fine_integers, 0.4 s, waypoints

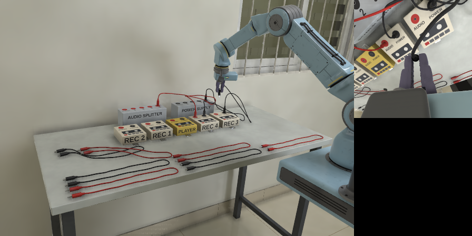R 693 83 180, 14 -6 -99, -41 -91 0, 10. Base. Camera -400 957 519, 81 -48 -33, -50 -87 5
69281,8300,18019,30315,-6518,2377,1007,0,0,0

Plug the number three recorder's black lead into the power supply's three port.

80639,9905,16558,29089,-3745,9054,0,7,18,0
